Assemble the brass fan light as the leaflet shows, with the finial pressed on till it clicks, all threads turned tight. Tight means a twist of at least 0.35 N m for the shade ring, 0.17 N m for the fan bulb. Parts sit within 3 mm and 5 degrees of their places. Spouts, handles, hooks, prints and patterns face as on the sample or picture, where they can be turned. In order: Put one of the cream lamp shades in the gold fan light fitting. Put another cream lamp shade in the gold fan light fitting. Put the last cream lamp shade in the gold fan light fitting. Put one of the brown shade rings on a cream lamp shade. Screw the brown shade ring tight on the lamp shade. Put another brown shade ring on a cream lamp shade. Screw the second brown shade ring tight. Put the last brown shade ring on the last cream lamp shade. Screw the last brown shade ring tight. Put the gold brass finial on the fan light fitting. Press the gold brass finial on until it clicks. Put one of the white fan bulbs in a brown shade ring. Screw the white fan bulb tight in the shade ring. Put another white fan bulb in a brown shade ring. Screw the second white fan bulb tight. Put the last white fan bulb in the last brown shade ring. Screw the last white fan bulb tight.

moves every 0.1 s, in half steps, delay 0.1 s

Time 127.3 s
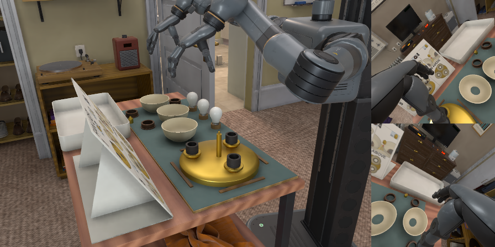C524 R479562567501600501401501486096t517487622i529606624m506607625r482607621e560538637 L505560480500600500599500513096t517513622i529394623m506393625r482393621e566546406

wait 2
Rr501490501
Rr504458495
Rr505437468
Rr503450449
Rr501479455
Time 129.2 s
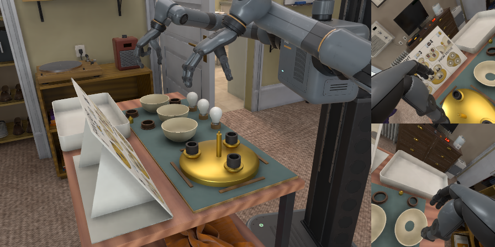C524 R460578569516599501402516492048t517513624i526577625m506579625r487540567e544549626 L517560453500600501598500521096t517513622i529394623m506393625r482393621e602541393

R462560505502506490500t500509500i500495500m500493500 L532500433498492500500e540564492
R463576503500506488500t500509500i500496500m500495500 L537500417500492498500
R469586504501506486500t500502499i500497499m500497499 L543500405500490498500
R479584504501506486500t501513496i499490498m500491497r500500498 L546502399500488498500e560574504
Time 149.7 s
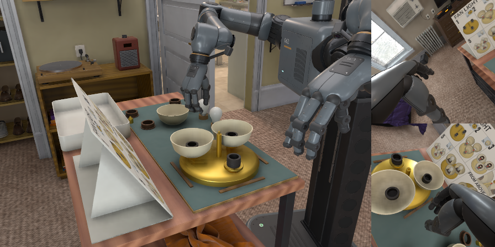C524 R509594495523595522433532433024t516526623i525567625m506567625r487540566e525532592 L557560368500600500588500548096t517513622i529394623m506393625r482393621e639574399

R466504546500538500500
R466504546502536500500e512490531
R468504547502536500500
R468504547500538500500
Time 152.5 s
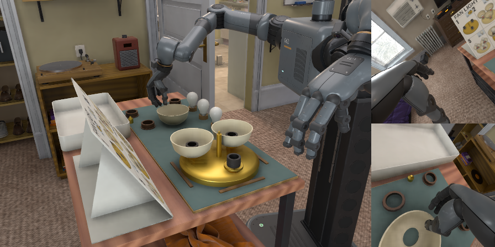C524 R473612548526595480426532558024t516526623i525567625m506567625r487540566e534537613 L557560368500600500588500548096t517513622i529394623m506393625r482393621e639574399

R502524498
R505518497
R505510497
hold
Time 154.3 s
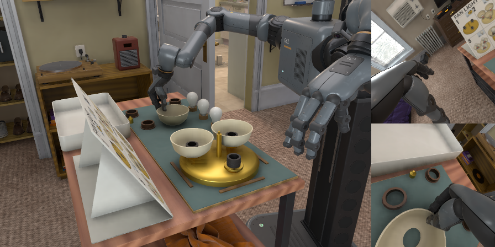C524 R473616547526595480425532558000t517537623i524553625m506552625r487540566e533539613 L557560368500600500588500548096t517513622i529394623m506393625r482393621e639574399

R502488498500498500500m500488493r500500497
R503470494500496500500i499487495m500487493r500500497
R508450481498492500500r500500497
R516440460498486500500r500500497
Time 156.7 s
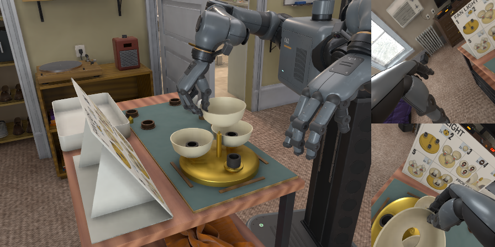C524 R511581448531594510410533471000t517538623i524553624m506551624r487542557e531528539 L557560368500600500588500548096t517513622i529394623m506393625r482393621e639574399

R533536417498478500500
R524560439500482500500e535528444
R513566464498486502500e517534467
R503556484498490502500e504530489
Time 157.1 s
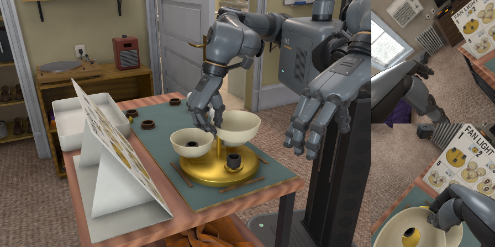C524 R517590432530594516416533458000t517538623i524553624m506551624r487542557e539535526 L557560368500600500588500548096t517513622i529394623m506393625r482393621e639574399

R499538496498494500500e499524496
R500518500e498512500
R502504500e498504502
Re499496504
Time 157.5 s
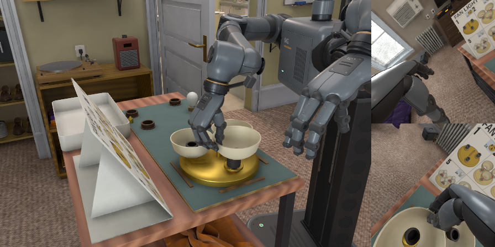C524 R518597431529594516417533454000t517538623i524553624m506551624r487542557e538538525 L557560368500600500588500548096t517513622i529394623m506393625r482393621e639574399

hold
hold
R500500502500500500500
hold
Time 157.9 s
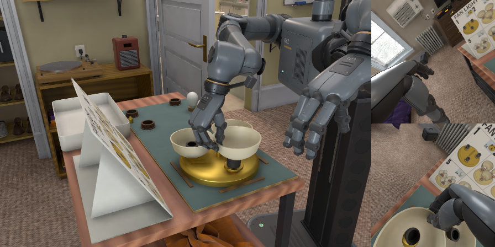C524 R518597431529595516417533454000t517538623i524553624m506551624r487542557e538538525 L557560368500600500588500548096t517513622i529394623m506393625r482393621e639574399

hold
R495498505498500502500
R490500508495500505500e488486518
R492506509e491486515
R499512504e500490502
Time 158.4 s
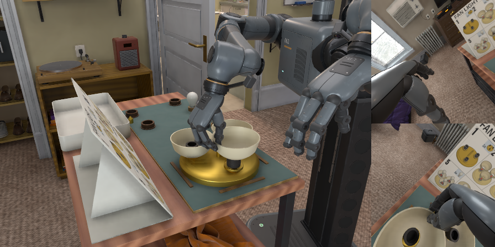C524 R516597432526596514417530453000t517538623i524553624m506551624r487542557e537536528 L557560368500600500588500548096t517513622i529394623m506393625r482393621e639574399

R502516500e503496496
R500518500e503498496
R500520500e504494499
R500524502e502500498
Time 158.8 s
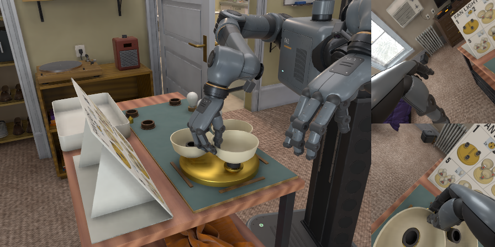C524 R516601432526596514417530453000t517538623i524553624m506551624r487542557e537535527 L557560368500600500588500548096t517513622i529394623m506393625r482393621e639574399

R500524502e502502498
R500522500t503524489m500489494r500501499
R500514500
hold
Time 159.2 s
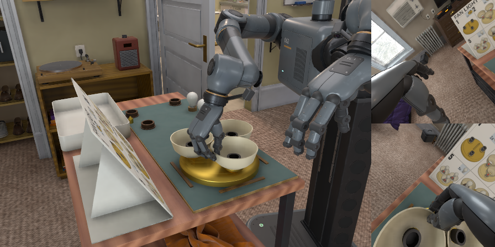C524 R516606432526595514417530453000t517539623i524553624m506551625r486543556e538536527 L557560368500600500588500548096t517513622i529394623m506393625r482393621e639574399

hold
hold
Rt501512495i499494497m500494497
R498498498t500500501i500499500m500499500
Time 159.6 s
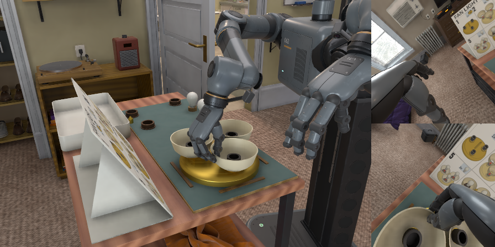C524 R516606432526596513417530453000t517538623i524553624m506551625r486543556e538536527 L557560368500600500588500548096t517513622i529394623m506393625r482393621e639574399

Rt500499500i500501500m500501500
R498498500t500499500i500502500m500502500
R498496500t500499499i500502500m500502500
R496492499t500498499i500503500m500503500
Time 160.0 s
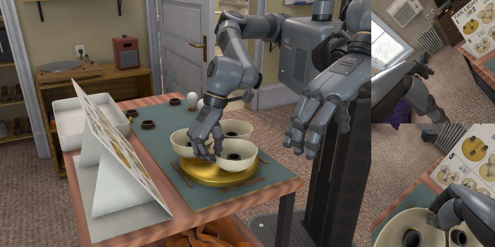C524 R516606432526596514417530453002t516535624i524555625m506553625r486543556e538536526 L557560368500600500588500548096t517513622i529394623m506393625r482393621e639574399

R498476500t500492500i501509500m500511500r500498504
R497456504500498500500t500487500i501514500m500515499r500497506
R488442522498492502500t500483501i502517500m500518500r500498508
R475438544497486504500t500484500i502517500m500517500
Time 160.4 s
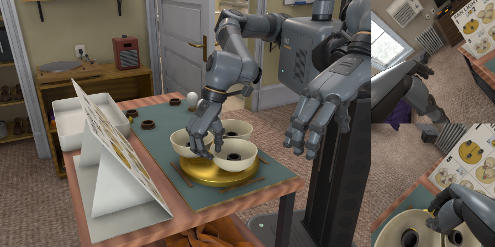C524 R515599432526596514417529452024t516526623i525566625m506566624r487540561e536532529 L557560368500600500588500548096t517513622i529394623m506393625r482393621e639574399

R460454570497482506500t500490500r500500504e460462580
R450478588496478507500t500496500e456472599
R444496597495474507500r500500502e456486610
R444504599495472507500e464498611
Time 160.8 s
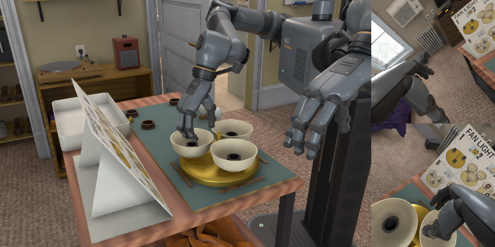C524 R506591448519597514424524440050t516513624i527580625m506580625r487540566e527526549 L557560368500600500588500548096t517513622i529394623m506393625r482393621e639574399

R444508599495472507500e473504609
R444510597495470507500e481510606
R444510597493470507500e489514606
R446512598493470505500e497516599
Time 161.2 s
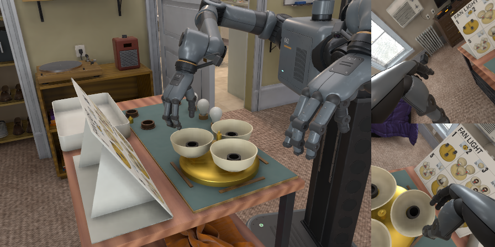C524 R494593469511599513438516424050t516514624i527580625m506580625r487540567e523528572 L557559368500600500588500548096t517513622i529394623m506393625r482393621e639574399

R444510597493470505500e504518595
R444508597491468506500e509522589
R444510599491468506500e514524584
R442510599491470504500
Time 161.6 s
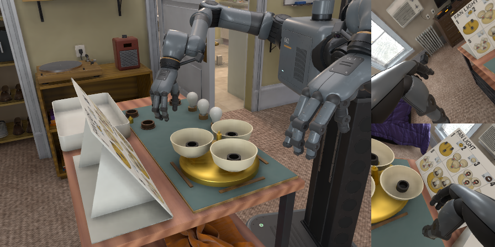C524 R482596490504600507456508410050t516514624i527580625m506580625r487540567e525533592 L557560368500600500588500548096t517513622i529394623m506393625r482393621e639574399

R442512597491470502500
R444516597493470503500
R444524597493472503500
R447534592491474502500e509540528
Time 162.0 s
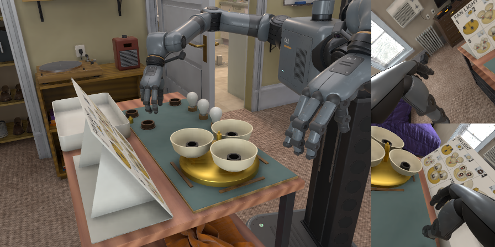C524 R470599510501600502477502403050t516514624i527580625m506580625r487540567e528541604 L557560368500600500588500548096t517513622i529394623m506393625r482393621e639574399

R454550579491476502500e505540515
R463560562493478503500
R479560537496484501500
R491550517498490502500
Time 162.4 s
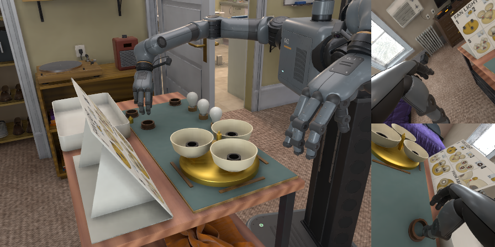C524 R461610526500600495493495400050t516514624i527580625m506580625r487540567e528550605 L557559368500600500588500548096t517513622i529394623m506393625r482393621e639574399

R499528504
hold
hold
R500500500
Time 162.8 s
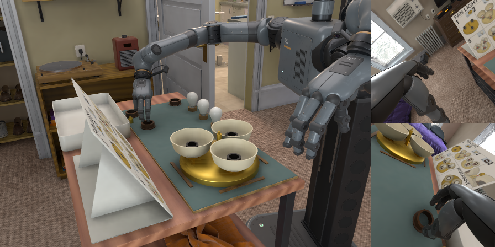C524 R461615527500600495496495400050t516514624i527580625m506580625r487540567e528552605 L557560368500600500588500548096t517513622i529394623m506393625r482393621e639574399

R500502500t501497500i500502500m500502500
R500510500i500503500m500503500
R500520500t500497500m500503500
R500526500
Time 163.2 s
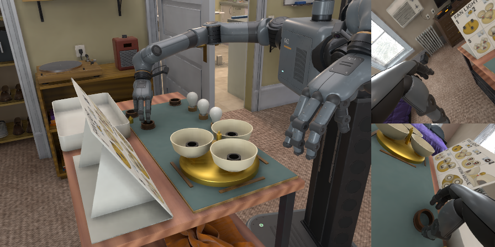C524 R461617527500600495496495400055t517511624i527583625m506583625r487540567e528553605 L557560368500600500588500548096t517513622i529394623m506393625r482393621e639574399

R500524500i500501500
R500520500
R500514500
hold
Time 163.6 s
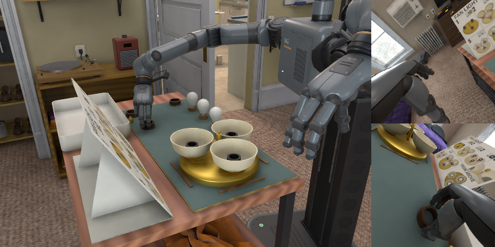C524 R460621527500600495496495400057t517510624i527583625m506583625r487540567e528555604 L557560368500600500588500548096t517513622i529394623m506393625r482393621e639574399

R500502500
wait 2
Rt500503500i500497500m500497500
Rt500508500i499491500m500492500
Rt500512500i499488500m500488500
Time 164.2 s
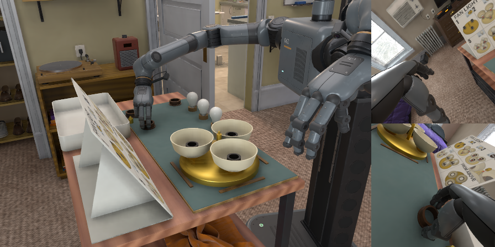C524 R460622527499600495496495400050t517513624i527580625m506580625r487540567e528555604 L557560368500600500588500548096t517513622i529394623m506393625r482393621e639574399

Rt500501500i500499500m500499500
Rt501507499i500499500m500499499r500500499
Rt502516497i500495499m500496498r500500497
R500496500500498500500t502520497i499491499m500492498
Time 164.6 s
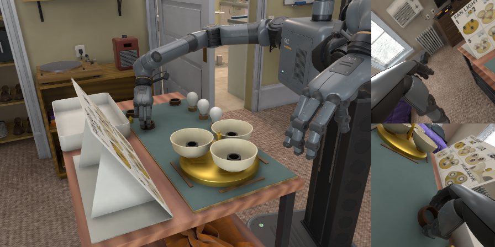C524 R460622527499600495496495400045t517516623i526578625m506578624r487540566e528555604 L557560368500600500588500548096t517513622i529394623m506393625r482393621e639574399

R502480498500496500500t501517497r500500497
R505458495500492500500t501519496i499488498m500489497r500500497e496476497
R511436484500488500500r500500497
R524426470500482500500r500500497
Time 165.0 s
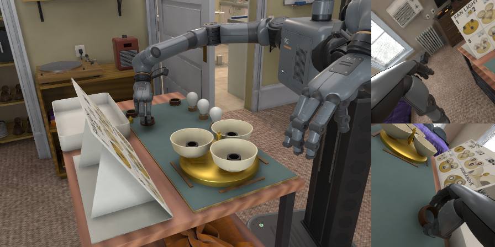C524 R462614525500600495502495400044t516517623i526577625m506577624r487540562e528551604 L557559368500600500588500548096t517513622i529394623m506393625r482393621e639574399

R540430451500478500500
R551440437500474500500m500490498r500501497
R557454426500472498500e488480467
R562466421500470498500e485486460
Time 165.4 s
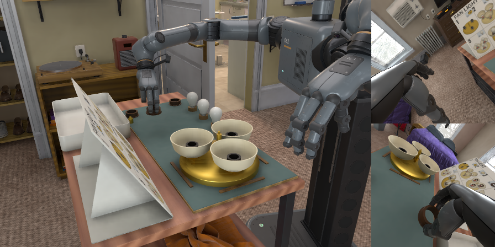C524 R472601512501600495520495402044t516517623i526577625m506577624r487541558e526547599 L557560368500600500588500548096t517513622i529394623m506393625r482393621e639574399

R565478417500470500500t502520497r500501499e484494456
R565482417500470500500e483498450
R565484417500468500500e485496442
R565484417500468500500e488496438
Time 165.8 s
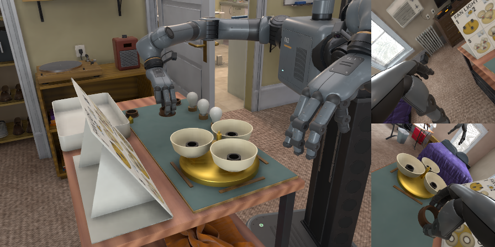C524 R485596495502600495542495409044t516516624i526577625m506577624r487542557e522545589 L557559368500600500588500548096t517513622i529394623m506393625r482393621e639574400

R567484417500468500500e487500432
R567484417498468500500e490496427
R567484417498468500500 Le504496499
R565484417500468500500
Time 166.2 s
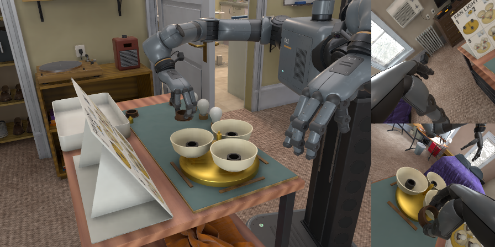C524 R500593477503600496563495422044t516516624i526577625m506577624r487542557e521545573 L557560368500600500588500548096t517513622i529394623m506393625r482393621e639574399

R565482417500468500500
R567486417500468500500
R565484417500470500500
R565488417500472500500
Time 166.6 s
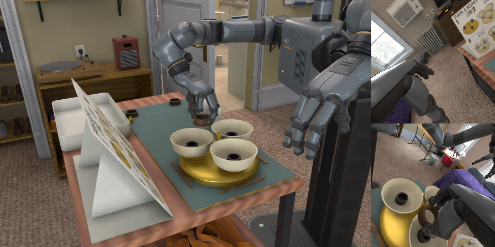C524 R514590459504600497579495439044t516516624i526577625m506577624r487542557e523544553 L557560368500600500588500548096t517513622i529394623m506393625r482393621e639573399

R567496417500474500500e538492401
R567506419498474500500e546494401
R556526432498476500500e551502408
R543544447500480500500t503520496r500501499e555502419
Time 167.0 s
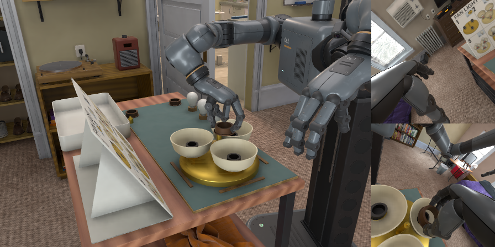C524 R527591442505600498589494456044t516516624i526577625m506577624r487542557e533544532 L557560368500600500588500548096t517513622i529394623m506393625r482393621e640573400

R524550470500488502500e537504448
R508542489500494502500e520502473
R498524500
R498508502
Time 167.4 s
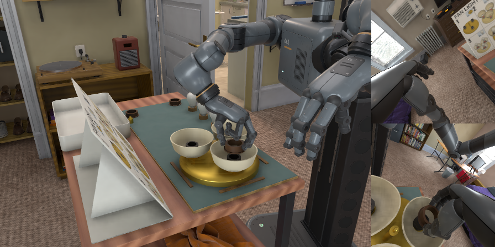C524 R530600438505600498592495461044t517516624i526577625m506577624r486543556e539544524 L557559368500600500588500548096t517513622i529394623m506393625r482393621e639573399

R500502502
hold
hold
hold
R500508502
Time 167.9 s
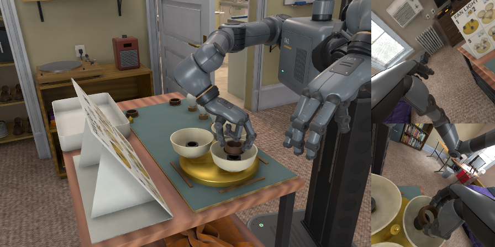C524 R530600438505600498592495461044t517516624i526577625m506577624r486543556e539545524 L557560368500600500588500548096t517513622i529394623m506393625r482393621e640573399

R498518502
R498522500
R500520500
R502518500
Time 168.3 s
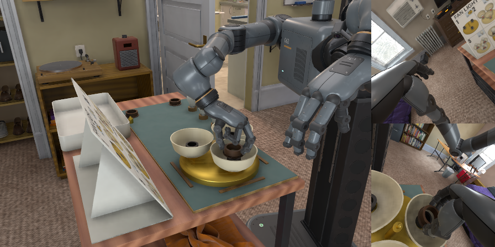C524 R530603438505600498592495461044t517516624i526577625m506577624r486543556e539547524 L557560368500600500588500548096t517513622i529394623m506393625r482393621e640573399

R502514500
R500508500
hold
hold
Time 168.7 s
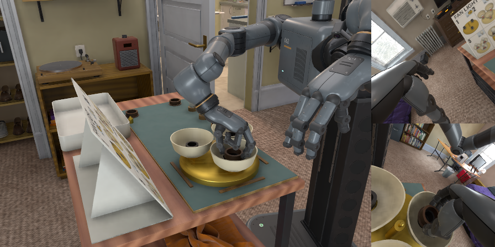C524 R530606438505600498592495461044t517516624i526577625m506577624r486543556e539548524 L557560368500600500588500548096t517513622i529394623m506393625r482393621e640573399

hold
hold
Re497510506
hold
R500504500e500518502
